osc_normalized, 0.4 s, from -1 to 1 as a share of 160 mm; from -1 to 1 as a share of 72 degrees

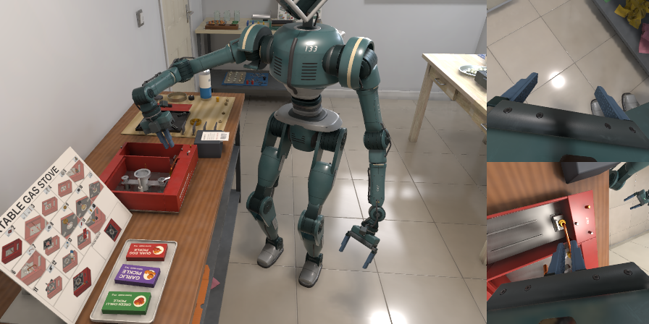R 498 -327 927, -15 31 -94, -43 84 34, 12. L 224 370 468, 51 -17 -84, -35 -94 -2, 110. Base. Camera 1380 577 1618, -71 -46 -53, -54 84 -1

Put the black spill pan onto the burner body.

[-0.456, -0.342, 0.021, -0.051, -0.026, -0.001, -0.11, 0.000, 0.000, 0.000, 0.000, 0.000, 0.000, -1.00, 0.000, 0.000, 0.000]
